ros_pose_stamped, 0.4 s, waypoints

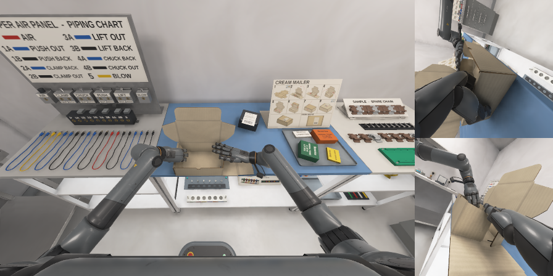R 518 -94 874, 6 59 -81, 40 72 56, 28, tips 57 103 74, 33 143 97, 6 153 101, -22 146 95. L 535 152 900, 58 4 -82, -1 100 4, 19, tips 17 -33 122, 26 -70 125, 6 -66 125, -14 -63 121. Base. Head 0 49. Camera 127 0 1515, 66 0 -75, 0 -100 0
right_pose: {position: {x: 0.5182, y: -0.0943, z: 0.8735}, orientation: {x: -0.205, y: -0.928, z: -0.310, w: 0.035}}
right_gripper: {position: 0.0284}
right_thumb: {thumb_x: 0.0574, thumb_y: 0.1032, thumb_z: 0.0740}
right_index: {index_x: 0.0333, index_y: 0.1430, index_z: 0.0966}
right_middle: {middle_x: 0.0056, middle_y: 0.1531, middle_z: 0.1014}
right_ring: {ring_x: -0.0221, ring_y: 0.1459, ring_z: 0.0953}
left_pose: {position: {x: 0.5347, y: 0.1522, z: 0.9002}, orientation: {x: 0.002, y: 0.953, z: 0.022, w: 0.302}}
left_gripper: {position: 0.0187}
left_thumb: {thumb_x: 0.0172, thumb_y: -0.0328, thumb_z: 0.1222}
left_index: {index_x: 0.0256, index_y: -0.0698, index_z: 0.1246}
left_middle: {middle_x: 0.0056, middle_y: -0.0662, middle_z: 0.1246}
left_ring: {ring_x: -0.0140, ring_y: -0.0626, ring_z: 0.1208}
base: {forward: 0.0000, left: 0.0000, turn_left: 0.000}
head: {pan: -0.001, tilt: 0.849}

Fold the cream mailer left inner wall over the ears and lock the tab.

right_pose: {position: {x: 0.5171, y: -0.0961, z: 0.8702}, orientation: {x: -0.208, y: -0.928, z: -0.306, w: 0.038}}
right_gripper: {position: 0.0276}
right_thumb: {thumb_x: 0.0564, thumb_y: 0.1042, thumb_z: 0.0740}
right_index: {index_x: 0.0332, index_y: 0.1431, index_z: 0.0967}
right_middle: {middle_x: 0.0056, middle_y: 0.1532, middle_z: 0.1012}
right_ring: {ring_x: -0.0219, ring_y: 0.1432, ring_z: 0.0985}
left_pose: {position: {x: 0.5347, y: 0.1522, z: 0.9002}, orientation: {x: 0.003, y: 0.953, z: 0.023, w: 0.301}}
left_gripper: {position: 0.0023}
left_thumb: {thumb_x: 0.0202, thumb_y: -0.0554, thumb_z: 0.1138}
left_index: {index_x: 0.0246, index_y: -0.0543, index_z: 0.1206}
left_middle: {middle_x: 0.0056, middle_y: -0.0577, middle_z: 0.1216}
left_ring: {ring_x: -0.0142, ring_y: -0.0625, ring_z: 0.1207}
base: {forward: 0.0000, left: 0.0000, turn_left: 0.001}
head: {pan: -0.003, tilt: 0.849}
